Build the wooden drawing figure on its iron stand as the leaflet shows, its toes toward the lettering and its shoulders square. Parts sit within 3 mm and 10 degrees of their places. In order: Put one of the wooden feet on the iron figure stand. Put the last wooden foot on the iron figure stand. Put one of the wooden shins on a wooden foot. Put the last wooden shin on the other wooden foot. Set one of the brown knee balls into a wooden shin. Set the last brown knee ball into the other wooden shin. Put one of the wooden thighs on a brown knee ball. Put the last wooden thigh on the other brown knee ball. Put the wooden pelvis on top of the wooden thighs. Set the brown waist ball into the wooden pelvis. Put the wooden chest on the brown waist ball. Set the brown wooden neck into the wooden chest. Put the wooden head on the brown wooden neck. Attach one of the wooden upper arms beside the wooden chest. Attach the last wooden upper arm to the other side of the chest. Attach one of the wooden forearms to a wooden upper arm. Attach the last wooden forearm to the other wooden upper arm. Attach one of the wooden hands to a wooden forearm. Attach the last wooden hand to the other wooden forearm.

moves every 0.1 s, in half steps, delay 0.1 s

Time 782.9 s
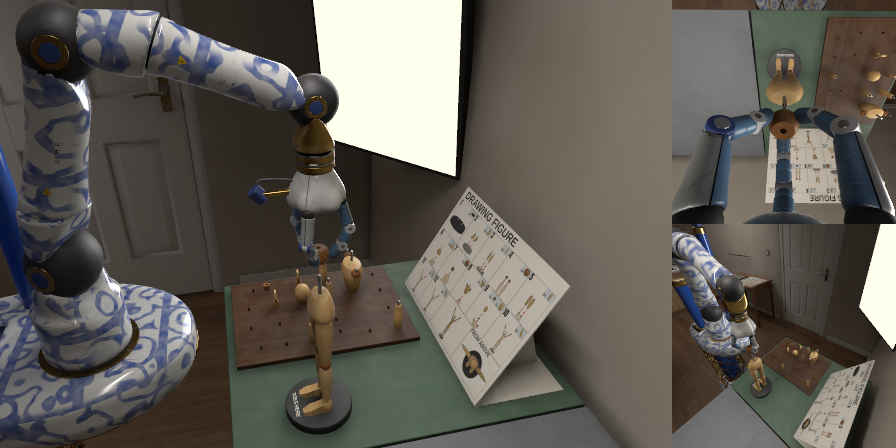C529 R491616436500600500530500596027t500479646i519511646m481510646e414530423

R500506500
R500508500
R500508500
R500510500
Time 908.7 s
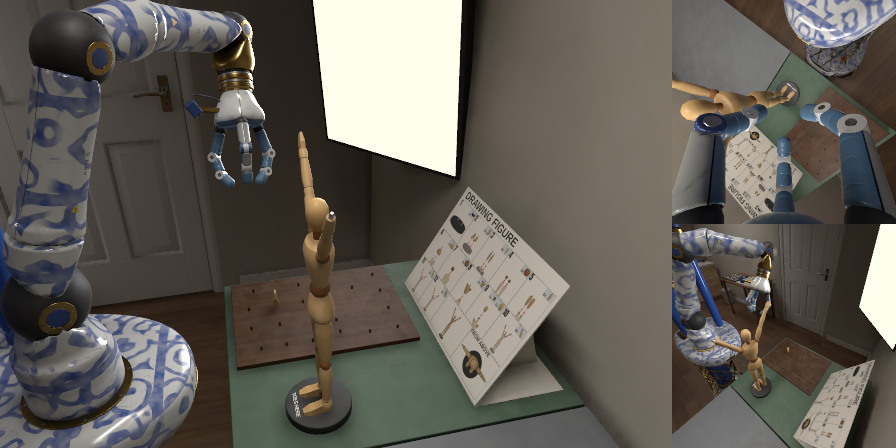C529 R459598467508589454474546585044t500470646i526515647m474515646e418533422

R501592550518502501500
R501590550520502502500
R504592549520502502500
R502592548520502502500
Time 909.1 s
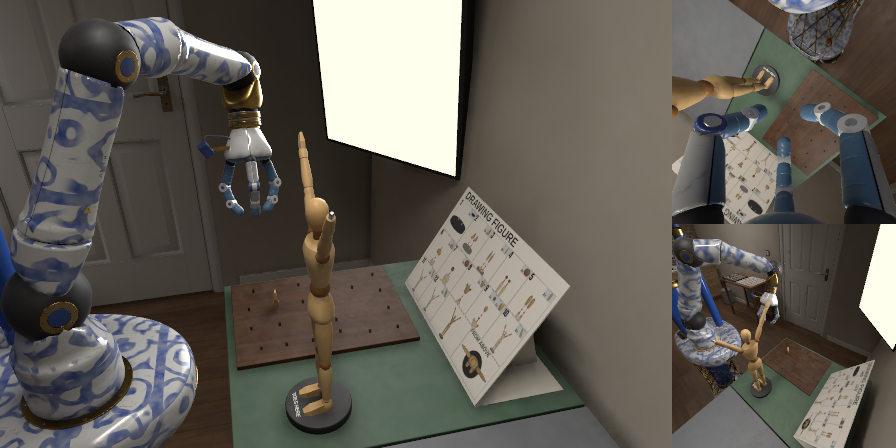C529 R459619478506594466475535590044t500470646i526515647m474515646e424536427

R501592550520502502500
R501590550518504501500
R504590549518504501500
R504592549520502502500
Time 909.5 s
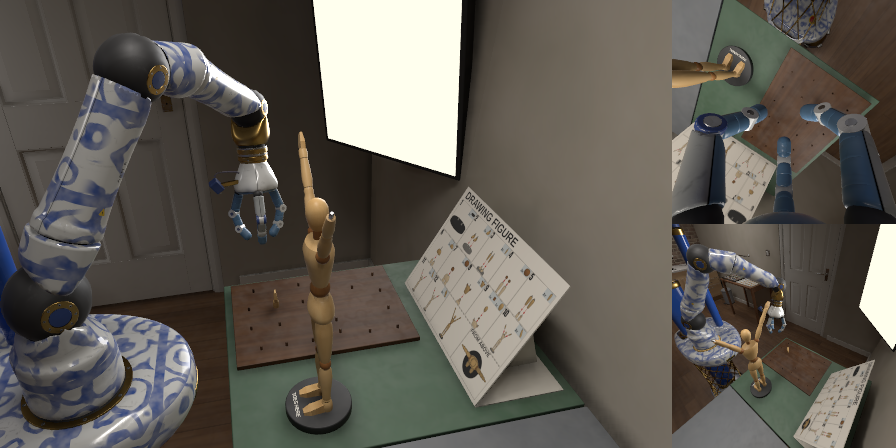C529 R459640490504597478477523595044t500470646i526515647m474515646e430542434

R504592549519502503500
R502592548517502502500
R502592548518502501500
R502592548520502502500
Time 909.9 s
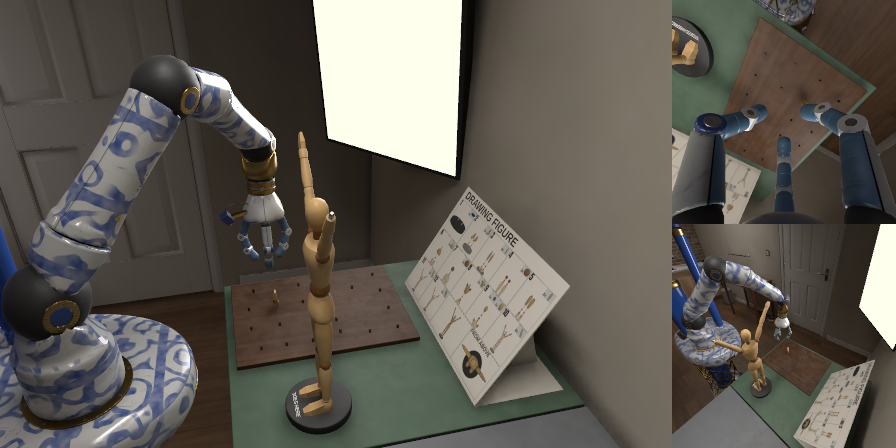C529 R459661501501599489478511597044t500470646i526515647m474515646e438551443

R502590545517502502500
R503586541513502501500
R503570530
R502552515504500498500
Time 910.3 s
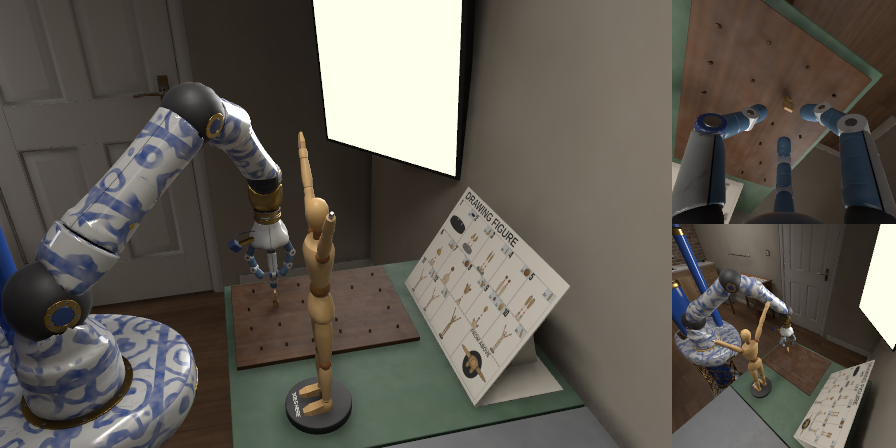C529 R459681511499600499480501598044t500470646i526515647m474515646e444563451

R500526506
R500508500
hold
hold
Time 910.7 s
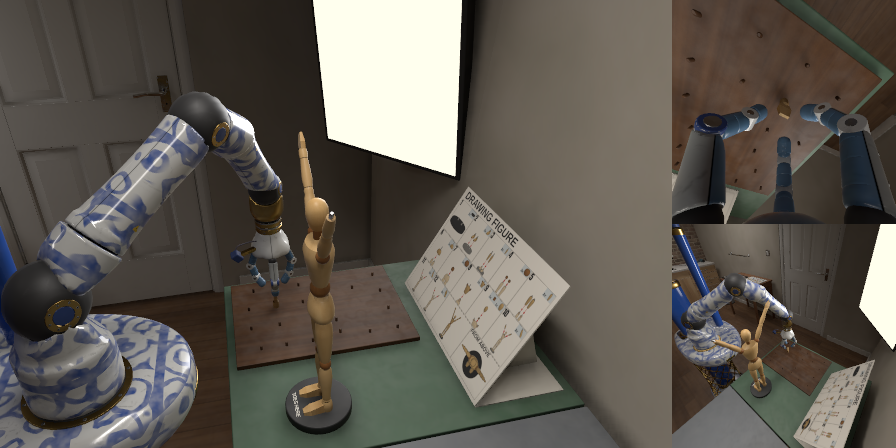C529 R460686512500600500480500598044t500470646i526515647m474515646e445567455

R500498500
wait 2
R500512500t500502500i498499500m502499500
R501524501t500508500i493496500m507496500
R501530501t500511500i490494500m510494500
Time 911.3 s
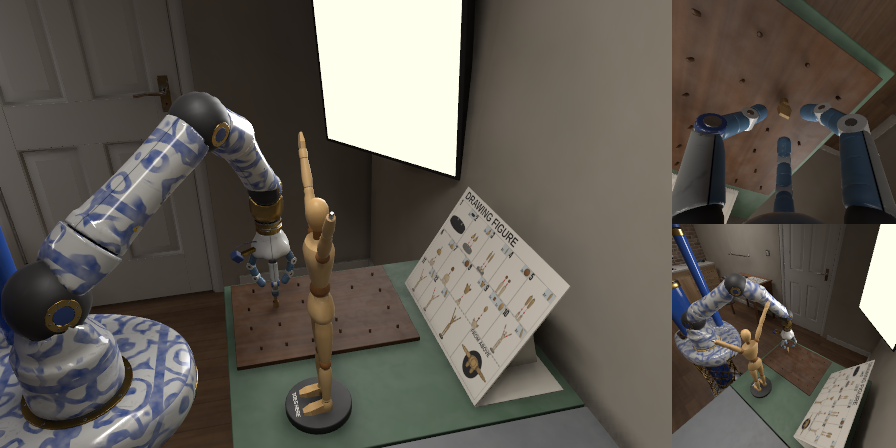C529 R460687512500600500480500598043t500470646i526515647m474515646e445568455

R500534500t500511500i490494500m510494500
R500536500t500511500i490494500m510494500
R500536500500498500500t500503499i495497498m504498498
R500530500t500501500i498499500m501499500
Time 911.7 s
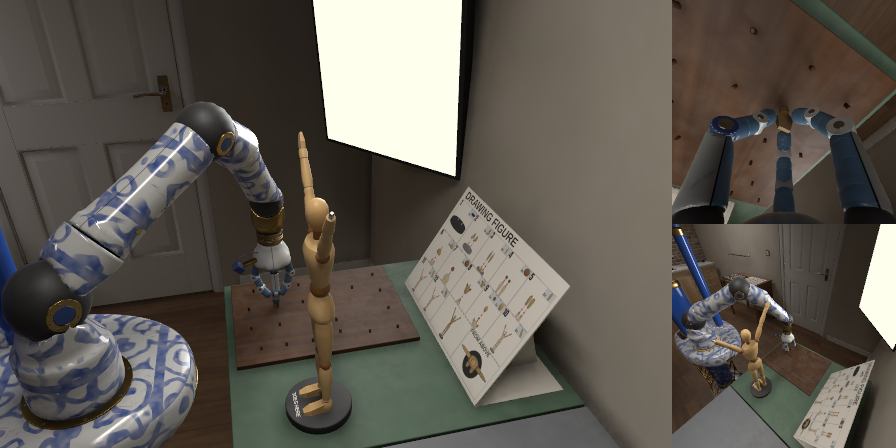C529 R460694513500600500480500598019t500483646i515509647m484509647e446573458

R500522500t500501500i499499500m501499500
R500514500t500506498i493496497m507496497
R500504500t500501500i499499500m501500500
Rt500501500i497499499m502499499
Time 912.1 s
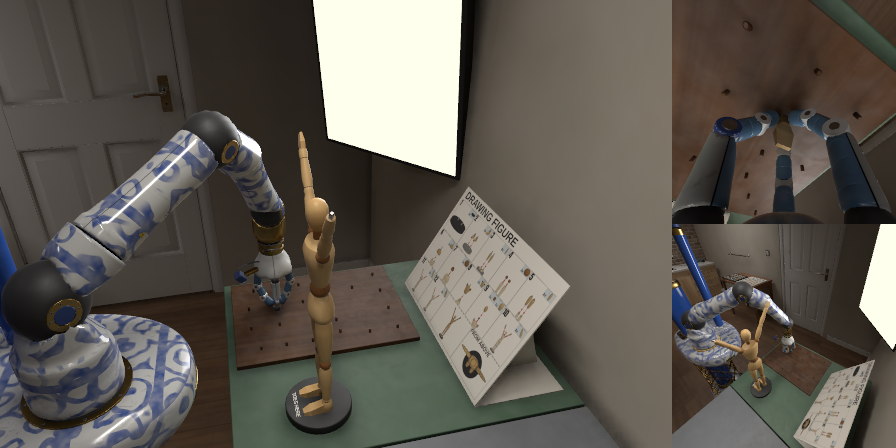C529 R460700513500600500479500598012t500486646i512507646m487507646e447577459

Rt500505498i492496496m507496497
Rt500511495i486492492m513492493
Rt500512494i485492491m515492491
hold
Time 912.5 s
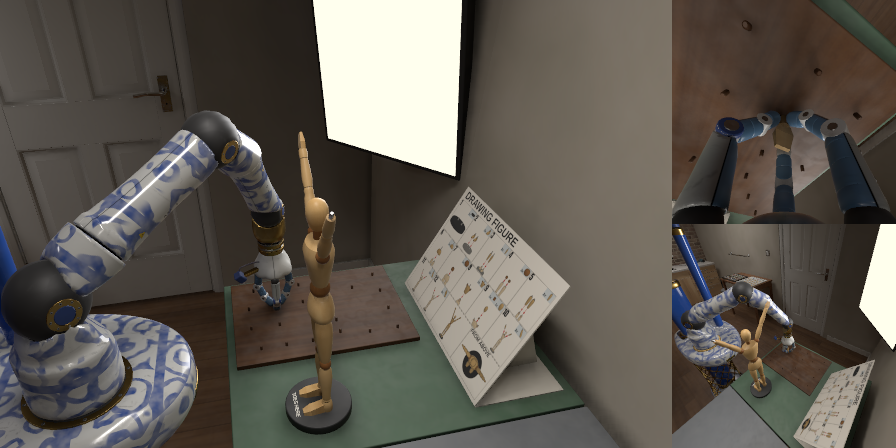C529 R460700513500600500479500598009t500487646i510506646m489506645e447576459

hold
R499476499m513492492
R500452494t500510495
R500432479501500501500
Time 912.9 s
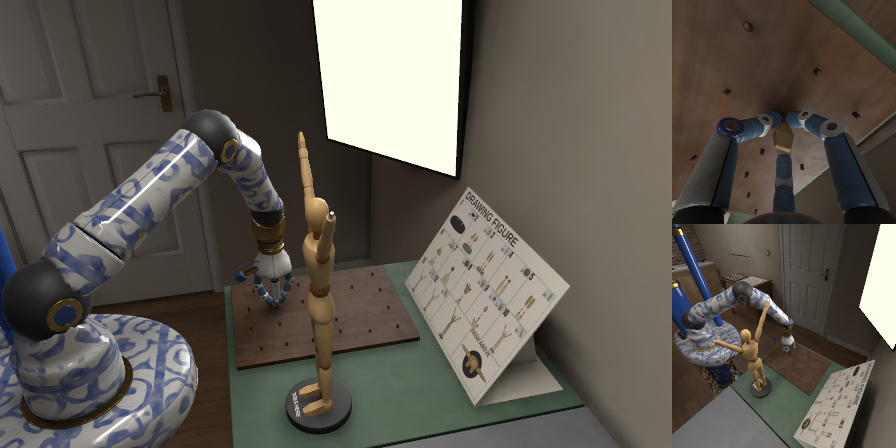C529 R460698513500600500479500598008t500488645i510505645m489506645e446575459

R500420462501500501500
R501414449504500501500
R499414442506500503500
R500416438506502503500
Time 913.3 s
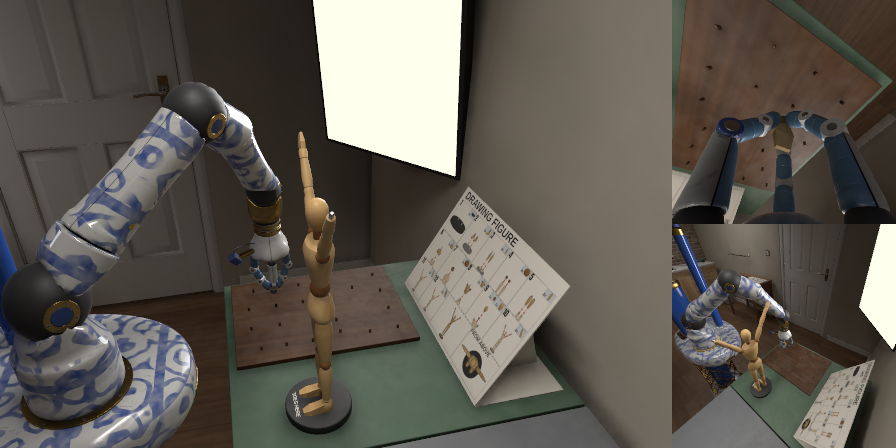C529 R460681505500600503479497598008t500488645i510505645m489506645e444560448

R500418438507500504500
R500420435509500505500
R500420432509500505500
R500420432510500504500
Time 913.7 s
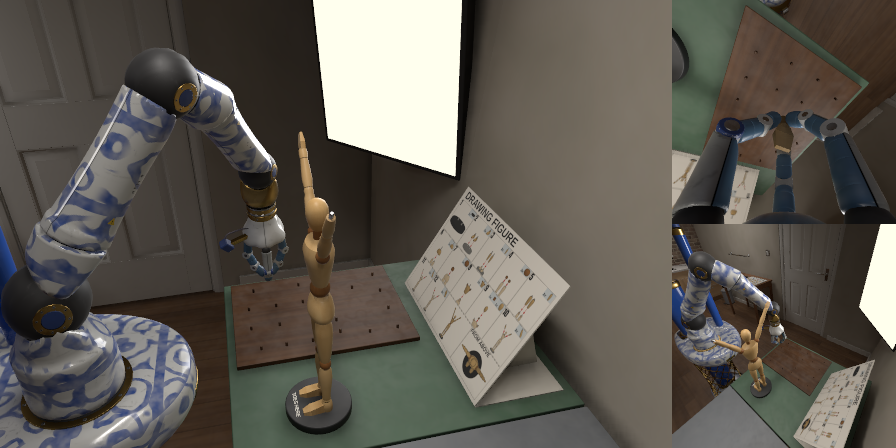C529 R460662492498599510480490597008t500488645i510505645m489506645e440544429

R500420435510500504500
R500420435509500505500
R499420434509500505500
R500420432509500505500
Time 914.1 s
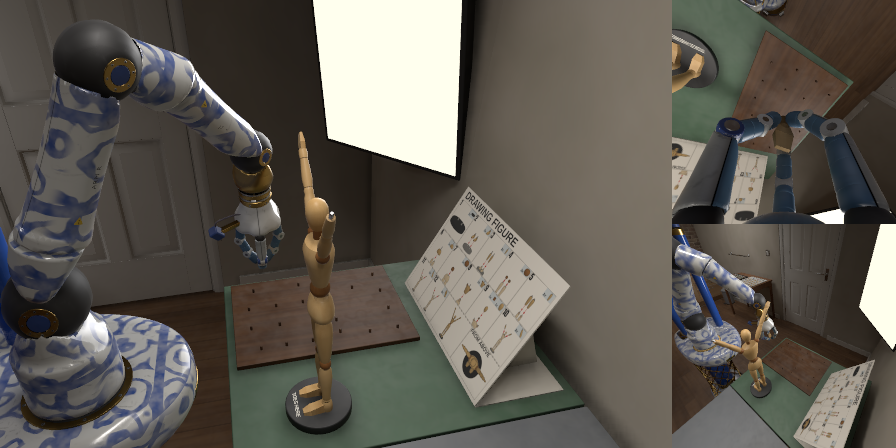C529 R460644477497598518480482596008t500488645i510505645m489506645e427533411

R501420433509500505500
R500420435509500505500
R499420436509500505500
R500418435510500504500
